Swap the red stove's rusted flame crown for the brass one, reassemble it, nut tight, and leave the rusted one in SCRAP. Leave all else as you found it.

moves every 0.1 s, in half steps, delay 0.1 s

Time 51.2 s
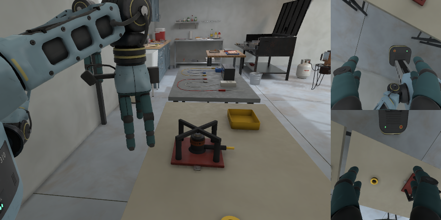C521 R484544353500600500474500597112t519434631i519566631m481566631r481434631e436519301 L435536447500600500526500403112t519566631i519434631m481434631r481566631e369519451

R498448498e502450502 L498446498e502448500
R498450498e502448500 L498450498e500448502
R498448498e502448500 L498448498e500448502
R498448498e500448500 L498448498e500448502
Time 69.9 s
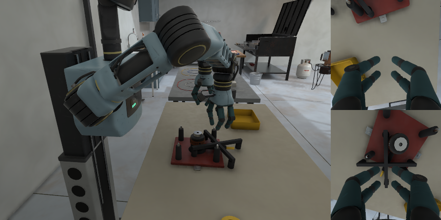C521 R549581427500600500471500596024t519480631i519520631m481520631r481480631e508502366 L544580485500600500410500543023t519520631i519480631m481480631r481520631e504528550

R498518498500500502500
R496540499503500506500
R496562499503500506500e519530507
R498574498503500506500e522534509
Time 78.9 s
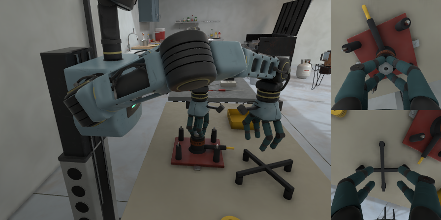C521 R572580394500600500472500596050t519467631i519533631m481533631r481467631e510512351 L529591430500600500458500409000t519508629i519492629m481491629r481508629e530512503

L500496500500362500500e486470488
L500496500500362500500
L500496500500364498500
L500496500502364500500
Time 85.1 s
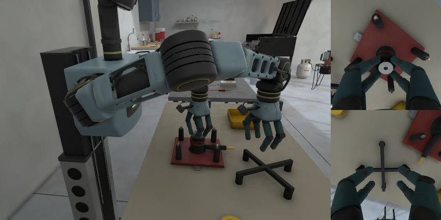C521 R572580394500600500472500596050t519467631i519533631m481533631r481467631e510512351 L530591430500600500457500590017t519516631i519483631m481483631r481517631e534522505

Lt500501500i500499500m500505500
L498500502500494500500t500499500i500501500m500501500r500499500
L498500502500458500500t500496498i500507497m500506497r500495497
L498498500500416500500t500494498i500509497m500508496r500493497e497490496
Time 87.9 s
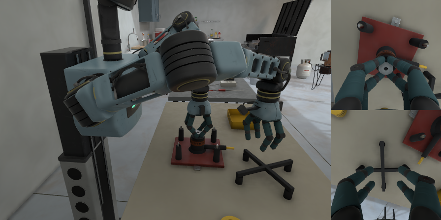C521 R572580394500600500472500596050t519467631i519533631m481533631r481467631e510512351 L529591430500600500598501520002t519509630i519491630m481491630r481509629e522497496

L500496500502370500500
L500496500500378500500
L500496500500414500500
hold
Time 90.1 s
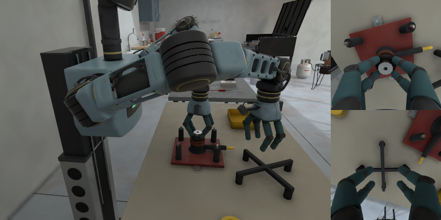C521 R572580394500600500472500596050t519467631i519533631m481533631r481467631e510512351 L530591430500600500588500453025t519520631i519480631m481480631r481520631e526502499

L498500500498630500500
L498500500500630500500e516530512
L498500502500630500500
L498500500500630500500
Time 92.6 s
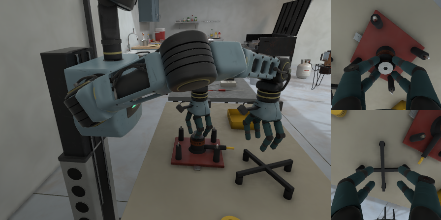C521 R572580394500600500472500596050t519467631i519533631m481533631r481467631e510512351 L530591430500600500458500591023t519519631i519480631m481481631r481519631e534523506

L498498500500500500500t500495500i500504500m500505500r500495500
Lt500496500i500504500m500505500
L498500500500494500500t500499500i500504500r500496500
L498500500500458500500t500498499i500502499m500503499r500498499e498490498
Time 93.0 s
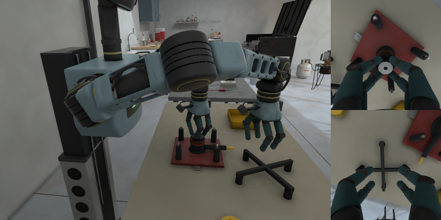C521 R572580394500600500472500596050t519467631i519533631m481533631r481467631e510512351 L530591430500600500458500591012t519514631i519485631m481486631r481514631e534522506

L498500500500416500500t500493497i500508497m500509496r500492497
L498498500500384500500t500489495i500513494m500515493r500487494
L498498500500372500500t500488495i500516492m500518491r500484492
L498498500500370500500i500515493e495480495
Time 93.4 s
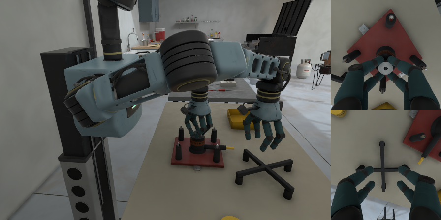C521 R572580394500600500472500596050t519467631i519533631m481533631r481467631e510512351 L530591430500600500426500568006t519511630i519489630m481490630r481510630e533521505

L498496500500370500500i500515493m500516492r500485493
L498496500500370498500
L498496500502370498500t499490496m500516492
L498496500502370500500e493478493
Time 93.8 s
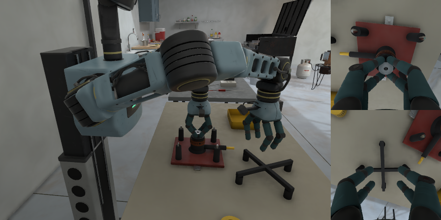C521 R572580394500600500472500596050t519467631i519533631m481533631r481467631e510512351 L530591430500600500400500497003t519509629i519490629m481491630r481509629e533517505

L498496500500370500500
L498496500500370500500
L498496500500370498500e491476493
L500496500502370500500
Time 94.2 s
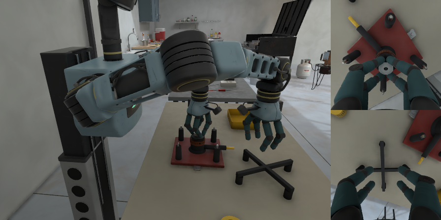C521 R572580394500600500472500596050t519467631i519533631m481533631r481467631e510512351 L529591430499600500431500427002t519509629i519490629m481491630r481509629e531514504

L500496500502370500500
L500496500500370500500e488472490
L500496502500370498500
L500496502500370498500
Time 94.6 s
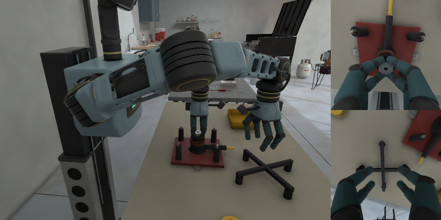C521 R572580394500600500472500596050t519467631i519533631m481533631r481467631e510512351 L529591430499600500502500400002t519508629i519490629m481491630r481509630e530510502

L500496502502370500500
L500496502502370500500
L500496502500370500500e481468483
L498496502500370500500
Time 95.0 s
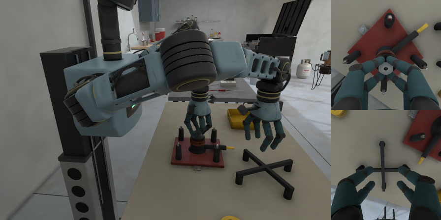C521 R572580394500600500472500596050t519467631i519533631m481533631r481467631e510512351 L529591430500600500572500430002t519508629i519490629m481491630r481509630e527505500

L498496502500372500500
L498496502502370500500
L498496500502370500500
L498496500500370500500
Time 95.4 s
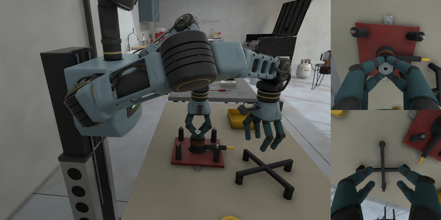C521 R572580394500600500472500596050t519467631i519533631m481533631r481467631e510512351 L530591430500600500600500500002t519508629i519490629m481491630r481509629e524499497

L498496500500370500500e469464473
L498496500500370500500
L498496500500378500500
L498496500500414500500t499492496i500514494m500515493r500486493
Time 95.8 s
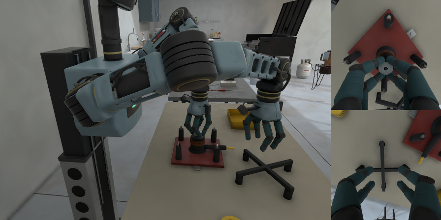C521 R572580394500600500472500596050t519467631i519533631m481533631r481467631e510512351 L530591430500600500571500571002t519508629i519490629m481491630r481509629e518492493

L498496500500456500500
Lt499494497i500511495m500513494r500489494
Lt499495498i500508496m500510495r500491496
hold
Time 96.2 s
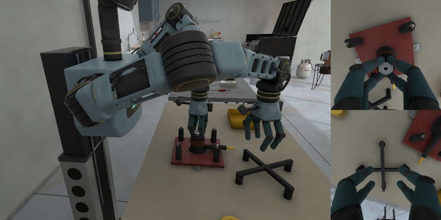C521 R572580394500600500472500596050t519467631i519533631m481533631r481467631e510512351 L530591430500600500539500592003t519509630i519490630m481491630r481509629e515490490

Li500509496
Lm500511495
L498496500
L500494500
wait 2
Lt499495498i500508497m500509496r500492496
L498494500500498500500t500498499i500503499m500503499r500497499
Lt500501500i500499500m500499500r500501500
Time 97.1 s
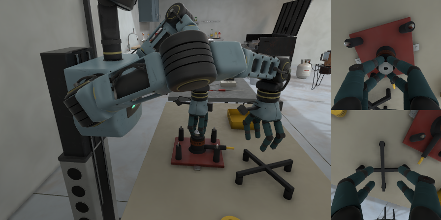C521 R572580394500600500472500596050t519467631i519533631m481533631r481467631e510512351 L530591430500600500540500592004t519509630i519489630m481491630r481509630e515490490

L498496500500506500500t500503500i500497500m500497500r500503500
L498496500500544500500t500505500i500495500m500495500r500505500
L498498500500586500500t499509500i500491500m500491500r500509500
L498500500500616500500t499510500i500490500m500491500r500509500
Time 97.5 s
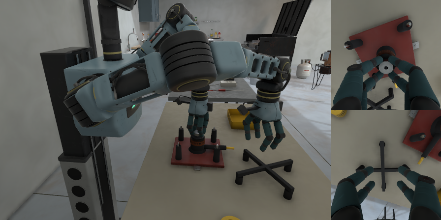C521 R572580394500600500472500596050t519467631i519533631m481533631r481467631e510512351 L529590430500600500551500586013t520514630i519485630m481486631r481514630e516490491

L498500502500626500500t499507501i500496501m500494501r500506501
L498500502500628500500t500502501r500502501
L498500502498630500500t500499501m500500501
L498500500498630500500
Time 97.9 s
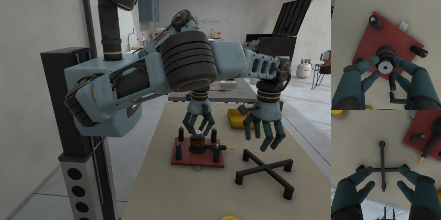C521 R572580394500600500472500596050t519467631i519533631m481533631r481467631e510512351 L530590430500600500596500528026t519522631i519479631m481479631r481521631e521496496

L498500500498630500500m500501500
L498500500500630498500e521530515
L498500500500630498500
L496498501500630498500
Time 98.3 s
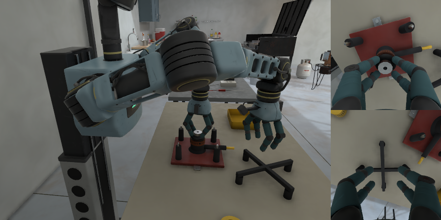C521 R572580394500600500472500596050t519467631i519533631m481533631r481467631e510512351 L530590430500600500588500452025t519521631i519479631m481480632r481520631e526502500

L496498501500628500500
L498500502500628500500
L498500502500628500500e512526510
L498500500500630500500
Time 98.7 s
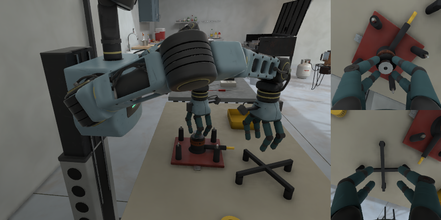C521 R572580394500600500472500596050t519467631i519533631m481533631r481467631e510512351 L530590430500600500529500404025t519520631i519480631m481480632r481520631e529508502

L498500500500630500500
L498498500498630500500
L498500502498630500500e509524509
L498500500498630500500
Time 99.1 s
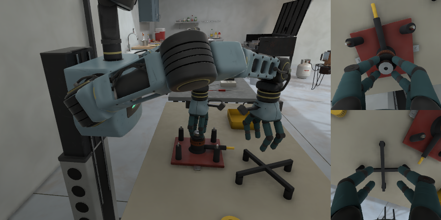C521 R572580394500600500472500596050t519467631i519533631m481533631r481467631e510512351 L530590430500600500454500411025t519520631i519480631m481480632r481520631e531512503

L498500500500630500500
L498498500500630500500
L498500500500630500500
L498500500500630500500e505516505
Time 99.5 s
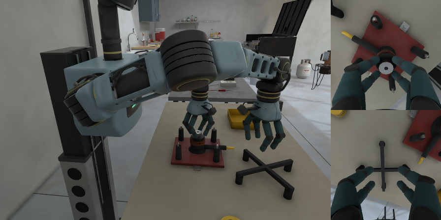C521 R572580394500600500472500596050t519467631i519533631m481533631r481467631e510512351 L530590430500600500405500470025t519520631i519480631m481480632r481520631e532516504

L498500500500630500500
L498498500500630500500
L498498500500630500500
L498500502500630500500
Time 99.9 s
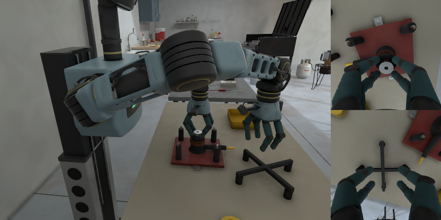C521 R572580394500600500472500596050t519467631i519533631m481533631r481467631e510512351 L530590430500600500411500546025t519520631i519480631m481480632r481520631e533519505

L498500502500622500500e504516501
L498500500500586500500
L498498500500544500500
hold
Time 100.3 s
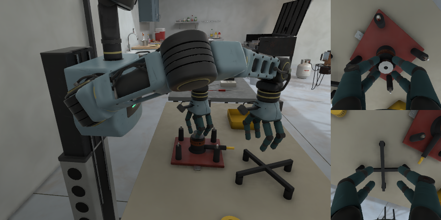C521 R572580394500600500472500596050t519467631i519533631m481533631r481467631e510512351 L530590430501600500456500590025t519520631i519480631m481480632r481520631e534522506

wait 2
L498500500500500500500
hold
Lt500494500i500505500m500506500r500495500
hold
Lt500494500i500505500m500506500r500495500
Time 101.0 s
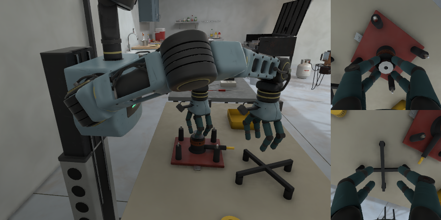C521 R572580394500600500472500596050t519467631i519533631m481533631r481467631e510512351 L530590430500600500459500591020t519517631i519482631m481482632r481518631e534522506

Lt500495500i500505500m500505500r500495500
Lt500498499i500502499m500503499r500498499
Lt500496498i500506498m500507497r500494498
L498500500500476500500t500493497i500510496m500511495r500491496
L498498500500436500500t500494498i500508497m500508497r500493497
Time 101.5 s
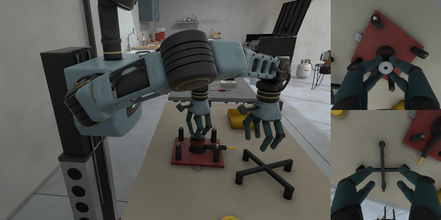C521 R572580394500600500472500596050t519467631i519533631m481533631r481467631e510512351 L530590430500600500459500591011t519514631i519486631m481488631r481513630e534522506

L498498500500398500500t500493497i500509496m500507497r500493497e496484499
L498498500500378500500t499493497i500510496m500510496r500492497
L498496500500372500500t499492497i500512495m500511495r500490496
L498496500500370500500t499491496i500513494m500513494r500488494
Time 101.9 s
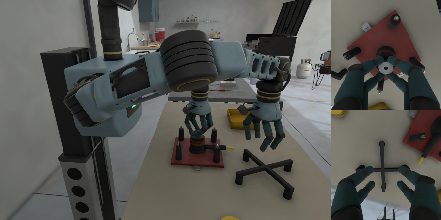C521 R572580394500600500472500596050t519467631i519533631m481533631r481467631e510512351 L530591430500600500421500561006t519511630i519489630m481491630r481510629e533520505

L498496500500370498500t500490496i500514493m500514493r500487494e493478495
L498496500502370498500
L498496500502370500500
L498496498500370500500
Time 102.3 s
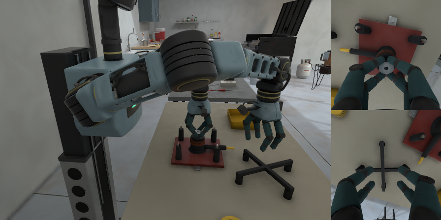C521 R572580394500600500472500596050t519467631i519533631m481533631r481467631e510512351 L530590430500600500401500488003t520510630i519490629m481492629r481510629e532517505

L498496498500370500500e493478495
L498496498500370498500
L500496498500370498500
L500496498500370498500
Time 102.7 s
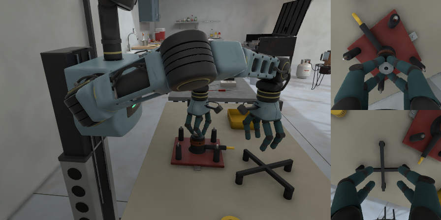C521 R572580394500600500472500596050t519467631i519533631m481533631r481467631e510512351 L530591431499600500438500422003t520509629i519490629m481492629r481510629e531514504

L500496498500370500500e489474492
L500496500500370500500
L500496500502370500500
L500496500502370500500
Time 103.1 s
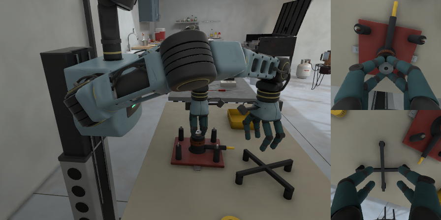C521 R572580394500600500472500596050t519467631i519533631m481533631r481467631e510512351 L529591430500600500511500401002t520509629i519490629m481492629r481509629e529509503

L500496500502368500500e486468486
L502496500500370498500
L500496500500370498500
L500496500500370500500
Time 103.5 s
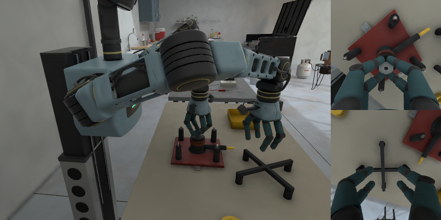C521 R572580394500600500472500596050t519467631i519533631m481533631r481467631e510512351 L529590430500600500578500437002t520509629i519490629m481492629r481509629e527504500

L500496500500370500500e477466481
L500496500500370500500
L500496500502370500500
L500496500500370500500
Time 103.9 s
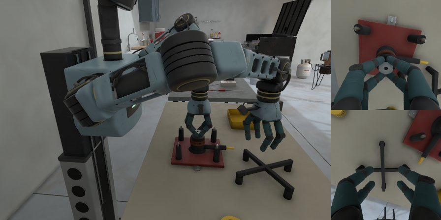C521 R572580394500600500472500596050t519467631i519533631m481533631r481467631e510512351 L529591430500600499600500509003t520509629i519490629m481492629r481509629e523498497

L500496500500370500500
L500494500500370500500
L500494500500392500500
L500496500500434500500
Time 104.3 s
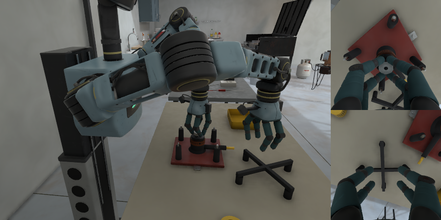C521 R572580394500600500472500596050t519467631i519533631m481533631r481467631e510512351 L530590430500600500564500577003t520509629i519490629m481492629r481509629e518492493

L498496500500472500500
hold
hold
hold
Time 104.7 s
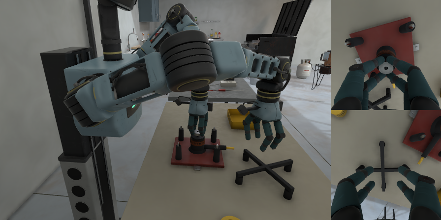C521 R572580394500600500472500596050t519467631i519533631m481533631r481467631e510512351 L530590430500600500539500592003t520509629i519490629m481492629r481509629e516490491

Lt499494497i500512494m500511494r500489495
Lt499501499i500503498m500502498r500498498
Lt499509501i500494501m500491501r500508501
L498496500500508500500t499511502i500490502m500488502r500511502
L498496502500544500500t499510502i500490502m500487502r500511502
L498500502500586500500t499506501m500492501r500507501
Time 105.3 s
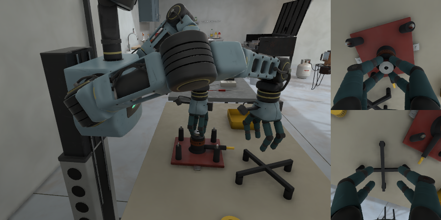C521 R572580394500600500472500596050t519467631i519533631m481533631r481467631e510512351 L530590430500600500540500592015t519516630i519485630m481486630r481515630e516490491

L498500502500618500500t500501500i500497500m500497500r500502500
L498500502500630500500
L498500500500632500500t500499500i500501500m500501500
L498500500500632500500
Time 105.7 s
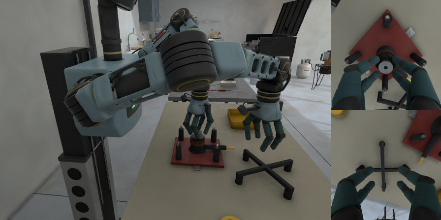C521 R572580394500600500472500596050t519467631i519533631m481533631r481467631e510512351 L530590430500600500585500553026t519521631i519479631m481479631r481521631e521495495

L498500500500632500500e523534519
L498500500500632500500
L498500500500632500500
L496500501498632500500
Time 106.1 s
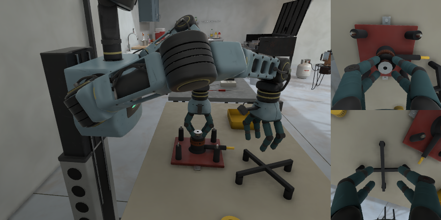C521 R572580394500600500472500596050t519467631i519533631m481533631r481467631e510512351 L530590430500600500597500477024t519521631i519480631m481480631r481521631e525501499

L498500502498632500500e517530516
L498500502498632500500
L498498502500632498500
L496500501500632500500
